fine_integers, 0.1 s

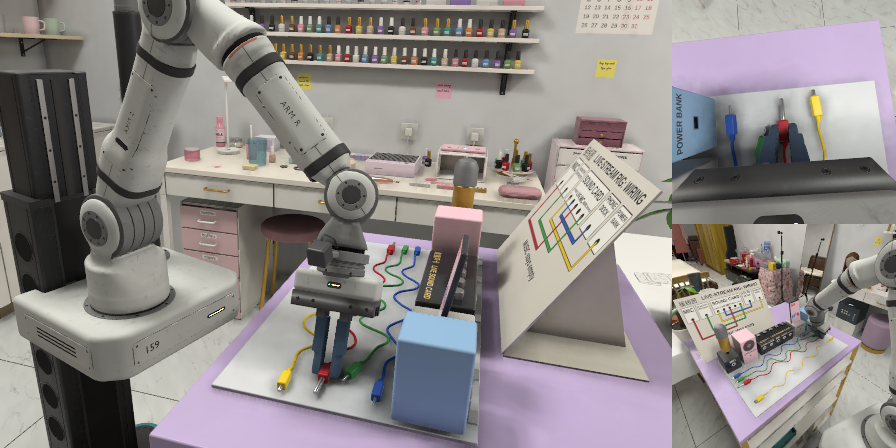R 551 -54 22, 11 -39 -92, -96 -28 0, 13. Camera 857 -530 412, -50 80 -32, 84 54 3
55115,-5447,2159,22853,-17104,4775,1277

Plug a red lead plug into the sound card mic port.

55116,-5349,2464,22936,-17013,4794,29
